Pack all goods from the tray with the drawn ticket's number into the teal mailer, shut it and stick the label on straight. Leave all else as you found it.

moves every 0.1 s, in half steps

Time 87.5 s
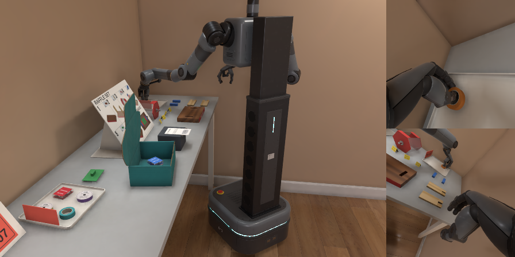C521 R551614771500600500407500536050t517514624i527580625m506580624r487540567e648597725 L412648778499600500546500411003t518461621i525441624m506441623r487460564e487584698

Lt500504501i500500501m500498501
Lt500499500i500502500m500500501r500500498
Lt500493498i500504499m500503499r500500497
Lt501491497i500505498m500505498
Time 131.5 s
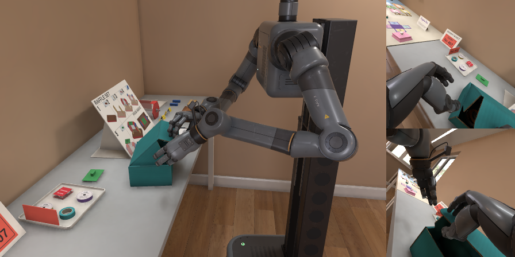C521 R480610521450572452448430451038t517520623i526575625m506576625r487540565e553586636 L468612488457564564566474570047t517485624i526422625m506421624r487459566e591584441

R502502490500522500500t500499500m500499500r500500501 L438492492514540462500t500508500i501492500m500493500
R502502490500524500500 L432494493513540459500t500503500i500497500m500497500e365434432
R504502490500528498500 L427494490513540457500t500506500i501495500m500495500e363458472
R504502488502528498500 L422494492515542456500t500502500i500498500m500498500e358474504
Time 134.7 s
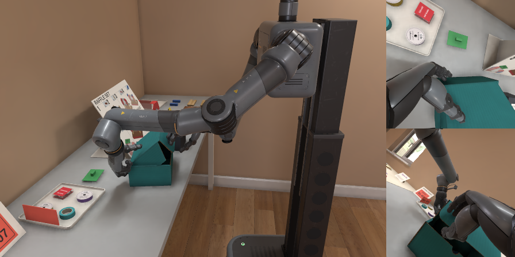C521 R478617518434571475434429475039t517519623i526575625m506575624r487540567e557596619 L436625509553539576553415506093t516508623i529399625m506398625r487459566e513568460

R482524499496500510500m500499501 L500500500500500502500
R482524499496500510500
R482520499497500506500 L502502498499500504500
R482520499m500501501 L504502499499500504500
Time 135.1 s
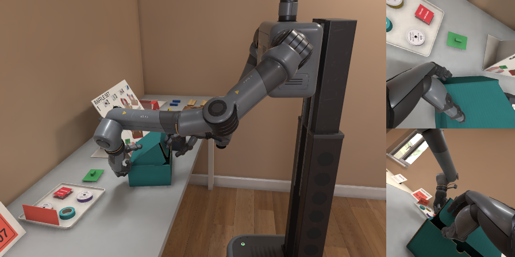C521 R474621518430566473438425477038t517519623i526575625m506572624r487540567e555596618 L436626509552540575556417506093t516508623i529399625m506397625r487459566e514569459

R484518499m500502501 L504504501501500506500
R488518498m500503501 L506508501500500510500t500498500m500501500
R494518499m500504501 L508508501498502512500t500496501m500502500
R500520500500498500500 L508510501496504514500t500492502i500503501m500504501r500500499
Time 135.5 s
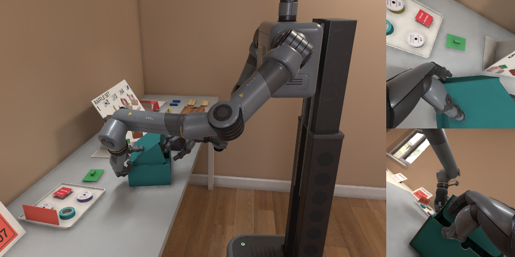C521 R473625518430566473439425477039t517519623i526575625m506574624r487540567e554595617 L437627509549545575562422506090t517506624i529399625m506398624r487459566e518571456

R504522501m500504501 L508510501494504513500r500500498
R506520499 L510512502494504515500r500500497
R508520499m500503501 L512514502494506515500i500502500r500500497
R510516500 L512514502494506515500m500502500
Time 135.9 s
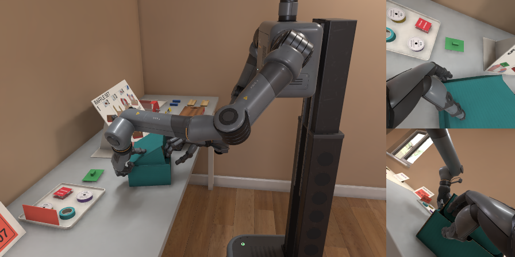C521 R475629518430566473439425476039t517519623i526575625m506574625r487540567e554596617 L438628509546554571571430507086t519504624i528403626m506400625r487459563e521573452

R514512498 L512514504493504517500
R516506499m500504501 L514516504493504517500
R520498499 L514514504491504519500
R526490500 L514514504491504521500e524506479
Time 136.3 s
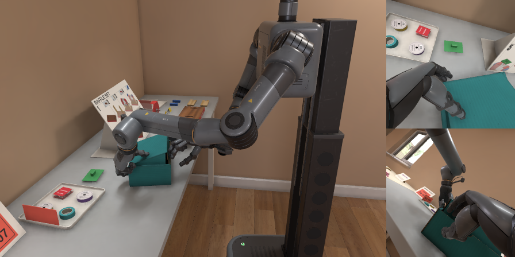C521 R479630518430566473439425476040t517519623i526575625m506576625r487540567e556596618 L439630509540563566580441509084t519503625i528403626m506401625r487459562e526575449

R534482503500502500500m500504501 L512514504491504521500r500500501
R541476511m500499499 L510512504491504519500t498495501m500501500
R539474537500508500500m500498499 L508514503493502517500t499494501i500501500m500502500r500499500
R531476570500516500500t500501500i500499500m500497499 L506514503496502514500t499494500i500502500r500500499
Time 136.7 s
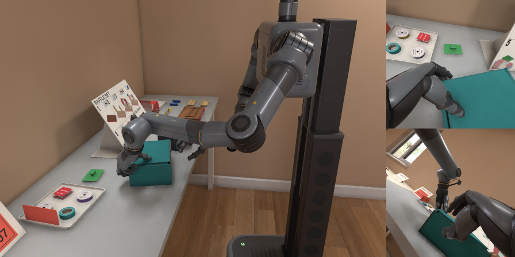C521 R487626523429566476437425479040t517519623i526575625m506576625r487540567e562596622 L440633509533571562587452510080t518500625i528404626m506403625r487459563e530576446

R525478599500522500500i500499500m500499500e547482560 L506514503496502510500t499493500i500502500m500502500
R522480615500526500500t500508499i500496500m500496499r500500499e548474566 L502510502497500508500t499493500i500502500m500503500r500500499
R521480621500528498500t500503500i500497500m500497500r500500501e551468563 L500502500497500506500t499493500i500502500r500500499
R521482621500530498500t500505499m500497499r500500499e553464561 L500492500t499491500i500503500m500504500
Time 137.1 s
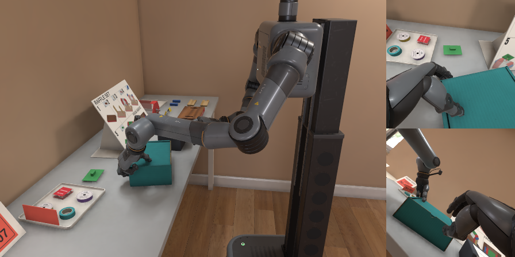C521 R493621548426567490434426491032t517523623i526571624m506573624r487540567e573591636 L441633510530574560589456510076t518498625i528407626m506404625r487459562e532577445

R519482621500530500500t500498500m500500501r500500501 L496472497t499489500i500503500m500505500r500500499
R519480621500528500500m500499500 L491452494500500502500t499490500i500504500m500506500
R519480623500528500500t501508499i500495499m500496499r500500499 L492446497497510508500t500491500i500505500m500507500r500499499
R521480623500530500500t502518496i499491498m500491497r500500497 L497456504496522514500t500492499i500506500m500506500r500499499
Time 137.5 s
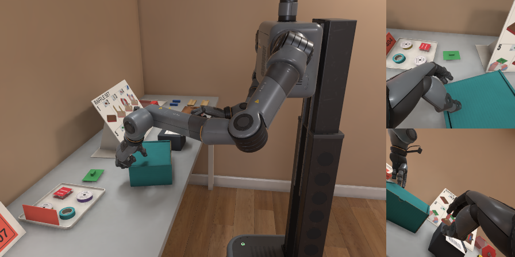C521 R497616575426567504433426505026t517527623i525568624m506570624r487540566e584580648 L439624509530576557591459506057t517486625i527412626m506411625r487458560e531574443

R518484606502526500500t500498500i500501500m500500501r500500499e530448539 L499470508495534521500t499509499i500495499m500501500r500500501
R512488579502520500500t499494501i500503501m500501501r500500501e518460529 L502482511492544527500t499506499i500499499m500504500r500502506
R505494545500512500500i500504501 L504488513489550529500t499500499i500505499m500505500
R501498516500506500500t499497501 L504488513491550529500t500498499i499510499m500506499
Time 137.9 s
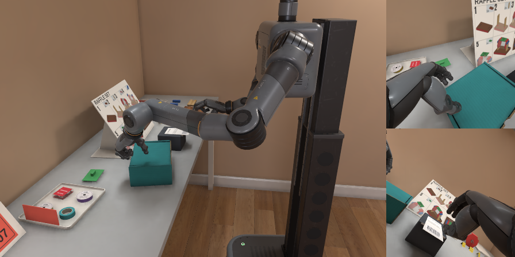C521 R500614589427568513434426513028t517525623i526569624m506569624r487540566e589571655 L440620511531586542595478477056t516488624i527415625m506416625r487460566e529572442

Rt500499501 L504486511491550529500t500493500i499511500m500509500
R500500500 L508486511491550531500i499512500m500512500
L508486513491550531500t500490500i499512500m500512500
L508488511491550529500t500490500i499511500m500511500
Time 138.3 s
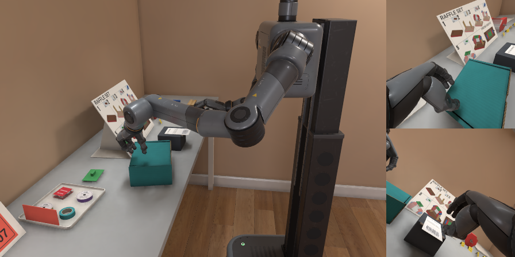C521 R500614589427567514434426513028t517524624i526569624m506569624r487540566e589571655 L441617513522594525582496444034t517480624i526429625m506429625r487460566e528569441

L506486511491550529500t500490500i499512500m500511500
L506488511491550529500t500496500i500505500m500505500
L506488511491550531500t500496500i499506500m500506500
L508488511491550531500t500496500i499506500m500506500
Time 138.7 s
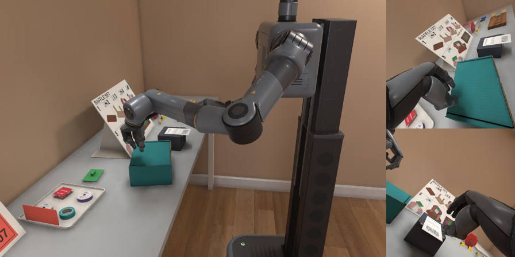C521 R500614589427567514434426513028t517524624i526569624m506569624r487540566e589571655 L442615515507599513556507417018t517473624i525438625m506438625r487460566e527567440

L509490509492544525500t500495500
L507492507493532519500t500494500i499506500m500506500
L502496502496518512500t500494500i499506500m500506500
L500498500499508504500t500494500i499506500m500506500
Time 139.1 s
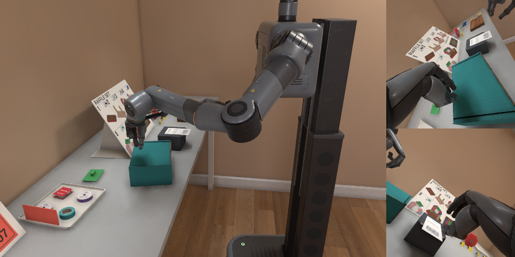C521 R500614589427567514434426513028t517524624i526569624m506569624r487540566e589571655 L443614516496600508536509407004t517466624i524446625m506446625r487460566e526566440

Lt500494499
L500500500t500494499
Lt500495500
R500506500501500506500 Lt500496500
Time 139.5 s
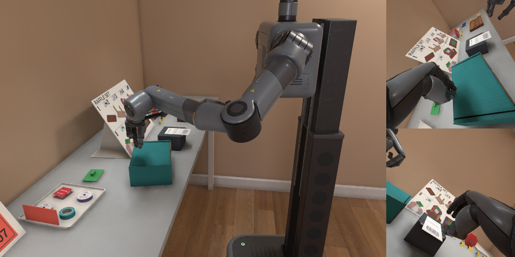C521 R500614589427567514434426513028t517524624i526569624m506569624r487540566e589571655 L443613516497600508536509407000t517461624i524448625m506449625r487460566e526565440

R498516500502500512500t500502500 Lt501498499i500502499m500502499
R496530501504500523500 Lt501495498i500504498m500503498r500499499
R494544501508500536500t500506499i500498500m500498500r500500499 L500500500500498500500t501497499i500503499m500502499r500500497
R492554501509500544500t500501500r500500501 Li500502499
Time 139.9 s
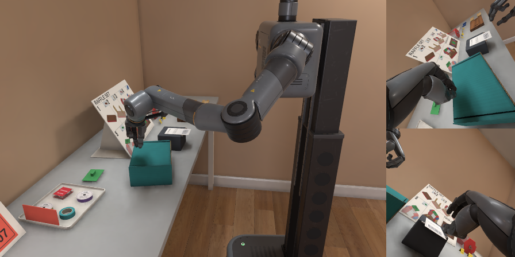C521 R498621590415549517452413509024t517528623i525568624m506568624r487540566e587577651 L443613516497600508537509407000t517460623i524448625m506450624r487460564e526566440

R490558500509500546500t500503499i500499500m500499500r500499500 L498500500500498500500r500500497
R486552500508500542500t500498500r500500501 Lr500499498
R479542503505500531500i500499500m500499500 L500500500500498498500
R473528506503500519500 L500500500r500499499
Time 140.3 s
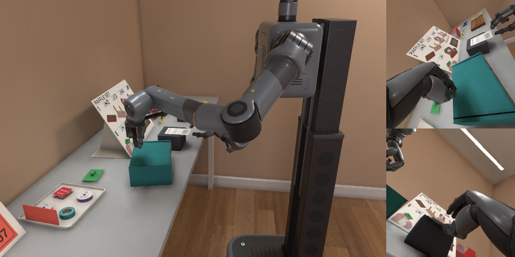C521 R494630590404522518478403504024t517527623i525567624m506567624r487540567e581588640 L442614516497600508538509408000t517460623i524448625m506450624r487459562e526566440

R470516507i500500501 L500500500500498500500
R471508505i500501500m500501500
R475504504500500500500t500504500i500498500m500498500r500500498 L500500500500498500500
R483502503t500502501i500496500r500500499
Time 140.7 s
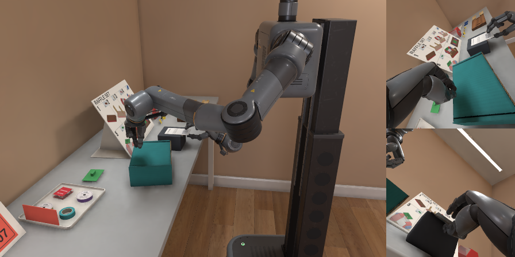C521 R488632591404520518480402504022t517528623i525567625m506566624r487540566e576590637 L442613516497600508539509408000t517460623i524448625m506450624r487459561e526566440

R489502502t500504500i500495500m500496500 L500500500500498500500
Rt500504500i500495500m500496500r500500501
Rt500505500i499495500m500496501 L500500500
Rt500504500i500495500m500496500
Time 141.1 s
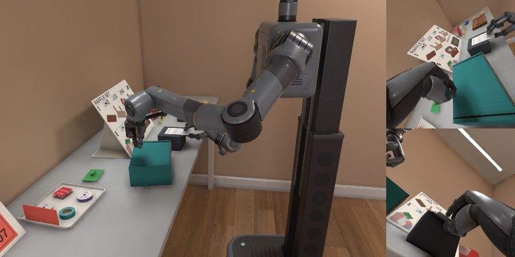C521 R488632592404520518480402504012t517533624i525560625m506562625r487540567e576590637 L442614516497600508540509409000t517460623i524448625m506450624r487459561e526566440

Rt500504500i499495500m500495500 L498498500500498500500
Rt500504500i499494500m500495500
Rt500504500i499494500m500495500 L500500500
Rt500504500i500495500m500495500
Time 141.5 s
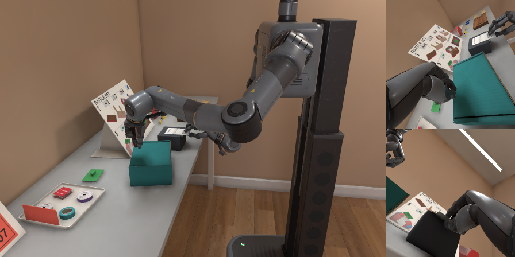C521 R488632592404520518480402504001t517537624i524554625m506556625r487540567e576590637 L442613516497600508541509409000t517460623i524448625m506450624r487459561e526566440

Rt500505500m500495500
Rt500505500
R498498502t500504499i500496499m500499499r500500499
R496494501t501507497i499494498m500497498r500500497
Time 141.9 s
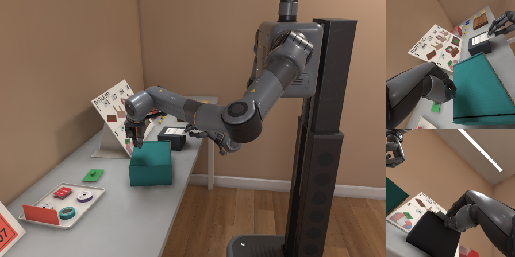C521 R488632592404520518480402504000t517539624i524553626m506554625r487540566e576590637 L442613516497600508541509409000t517460623i524448625m506450624r487459561e526566440

R496488501t501510496i499492497m500495497
R498480502m500496497r500500497
R498474502t501511496i499492497m500495497r500500497
R498464500m500496498r500500497
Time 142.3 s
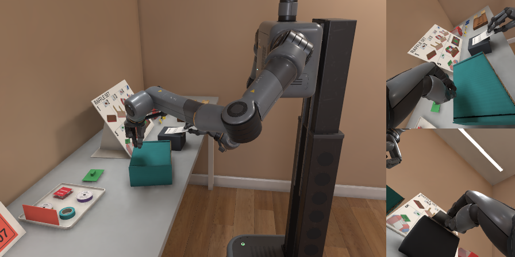C521 R487627592404520518480402504000t517539623i524552625m506552624r487540562e576588639 L442614516497600508541509409000t517460623i524448625m506450624r487459561e526566440

R498454500r500500497
R502444500r500500497
R506434499
R504434488500498500500r500501497
